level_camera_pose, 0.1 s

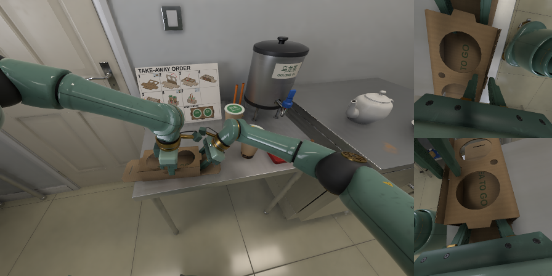R -39 469 340, -65 75 -13, -20 0 98, 48. L -123 414 278, -10 99 -2, 10 -1 -99, 24. Base. Camera 487, 0 69 72, 100 0 0
R490617335435575487480500598048 L469603319490599498510499401024 B500500500

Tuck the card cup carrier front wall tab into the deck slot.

R490618335435575487480500598048 L466603319500600501510501401000
